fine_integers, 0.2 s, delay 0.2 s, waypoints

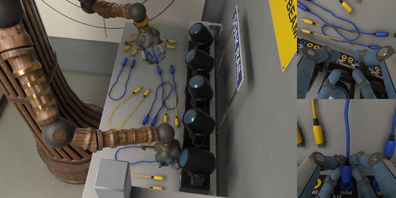R 689 -398 67, 14 -1 -99, 69 72 9, 20, tips 0 -14 178, 17 3 178, 2 25 178, -22 -3 177. L 563 97 255, 34 -10 -94, -83 44 -35, 43, tips 0 32 179, 31 0 178, 0 -31 178, -31 0 179. Base. Camera 632 -955 1391, -5 57 -82, 99 12 2
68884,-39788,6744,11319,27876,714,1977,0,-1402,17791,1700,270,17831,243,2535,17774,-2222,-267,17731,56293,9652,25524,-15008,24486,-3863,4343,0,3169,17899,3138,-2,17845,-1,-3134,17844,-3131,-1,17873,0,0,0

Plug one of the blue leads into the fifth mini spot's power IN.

69742,-39790,6820,11317,27858,716,481,0,-481,17286,120,22,16978,23,1164,17115,-1027,32,17133,56315,9663,25502,-15034,24526,-3860,4325,0,3176,17898,3167,-2,17858,0,-3167,17858,-3201,-1,17851,41,-69,0
